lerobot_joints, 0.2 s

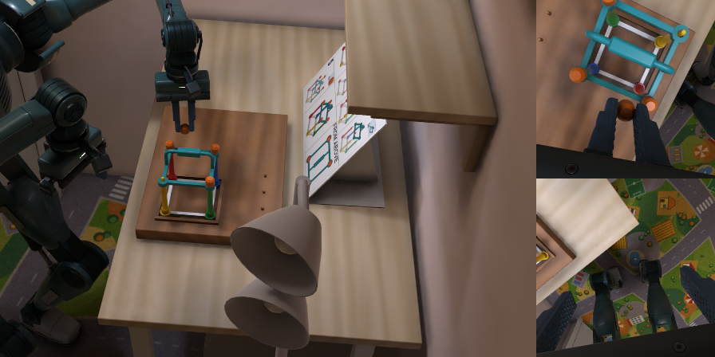R joints 113 25 -90 98 -68 97 -105, 412 -60 315, 0 0 -100, 0 -100 0, 110. L joints 108 71 -101 118 99 -82 -8, 406 282 210, 11 -14 -98, -81 -58 -1, 18. Torso joints 333. Base. Camera 1065 -677 1262, -29 63 -72, 88 47 5
{"right_j1.pos": 113.1, "right_j2.pos": 24.9, "right_j3.pos": -89.9, "right_j4.pos": 98.3, "right_j5.pos": -67.7, "right_j6.pos": 96.6, "right_j7.pos": -105.2, "right_grip.pos": 100, "left_j1.pos": 107.9, "left_j2.pos": 71.1, "left_j3.pos": -101.4, "left_j4.pos": 118.3, "left_j5.pos": 98.8, "left_j6.pos": -82.1, "left_j7.pos": -7.8, "left_grip.pos": 16, "t1.pos": 332.8, "forward.pos": 0.0, "left.pos": 0.0, "turn_left.pos": 0.0}

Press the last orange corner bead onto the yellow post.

{"right_j1.pos": 113.1, "right_j2.pos": 24.9, "right_j3.pos": -89.9, "right_j4.pos": 98.3, "right_j5.pos": -67.7, "right_j6.pos": 96.6, "right_j7.pos": -105.3, "right_grip.pos": 100, "left_j1.pos": 108.0, "left_j2.pos": 62.8, "left_j3.pos": -98.9, "left_j4.pos": 118.1, "left_j5.pos": 100.4, "left_j6.pos": -82.3, "left_j7.pos": 0.3, "left_grip.pos": 0, "t1.pos": 332.8, "forward.pos": -0.2, "left.pos": 0.2, "turn_left.pos": 0.0}
